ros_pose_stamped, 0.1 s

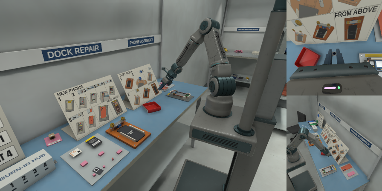R 523 -211 109, 56 7 -82, -9 -99 -14, 13. Camera 46 947 614, 44 -80 -42, -88 -48 -1
pose: {position: {x: 0.5229, y: -0.2109, z: 0.1087}, orientation: {x: -0.953, y: 0.062, z: -0.291, w: 0.054}}
gripper: {position: 0.0128}

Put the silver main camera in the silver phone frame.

pose: {position: {x: 0.4994, y: -0.2664, z: 0.1092}, orientation: {x: -0.943, y: 0.080, z: -0.318, w: 0.060}}
gripper: {position: 0.0000}
